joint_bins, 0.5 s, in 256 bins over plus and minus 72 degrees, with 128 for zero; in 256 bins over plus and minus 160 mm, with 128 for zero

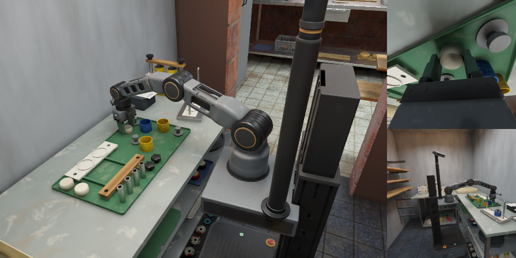R joints 13 66 47 0 67 4, 668 -140 836, 0 1 -100, -30 -95 -1, 48. Torso joints 466. Base. Camera -45 834 1575, 30 -78 -55, -94 -34 -2

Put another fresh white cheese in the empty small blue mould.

128 122 131 128 132 127 128 128 128 128 128
